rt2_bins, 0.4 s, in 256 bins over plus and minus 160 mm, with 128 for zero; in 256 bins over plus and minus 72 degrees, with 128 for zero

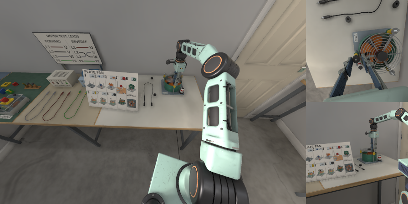R 672 180 149, -1 0 -100, 91 42 -1, 34. Base. Camera -8 158 709, 59 19 -79, 30 -95 0

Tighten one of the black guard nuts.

0 128 128 129 129 128 214 192 128 128 128
